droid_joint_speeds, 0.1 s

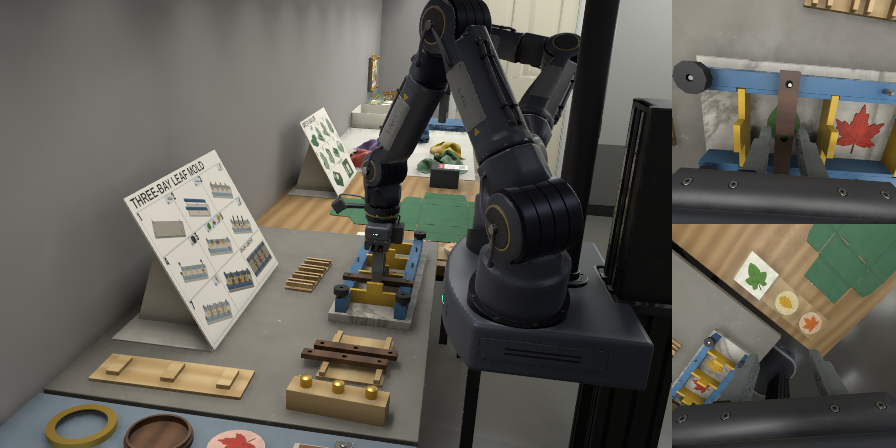R joints -57 -37 -67 87 -55 99 25, 242 -562 312, 0 0 -100, -71 -71 0, 57. L joints -60 55 -18 110 3 31 44, 310 -76 62, 0 0 -100, -3 -100 0, 28. Torso joints 589. Base. Camera 187 1147 570, 16 -94 -31, -98 -18 3

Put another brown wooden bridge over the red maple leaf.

[-0.01, 0.00, -0.01, 0.00, 0.00, 0.00, 0.00, 0.48, -0.10, -0.40, -0.09, 0.05, -0.06, 0.35, 0.00, 0.75, -0.001, 0.000, 0.000, 0.00]
